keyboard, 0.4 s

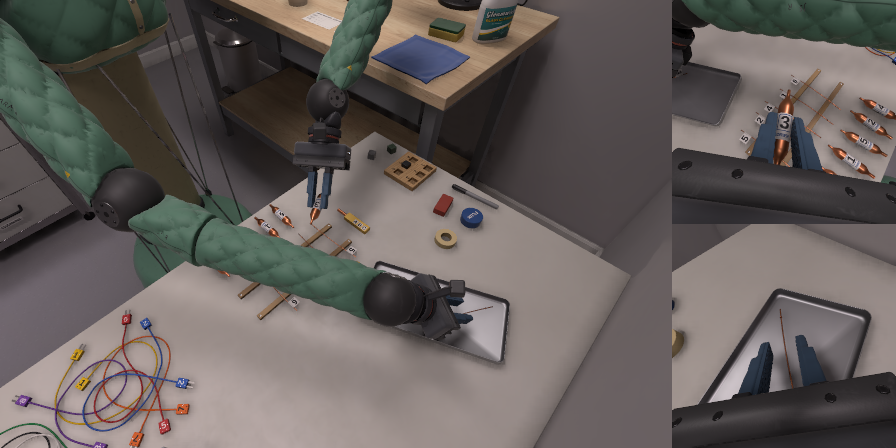R 236 687 331, 76 62 20, 25 0 -97, 28. L -49 571 521, -11 67 -74, -95 13 27, 18. Camera 717, -2 78 63, 100 2 0

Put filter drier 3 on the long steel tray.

R> a41 r55 s13 L> d61 f18 s54 q13 j3 x16
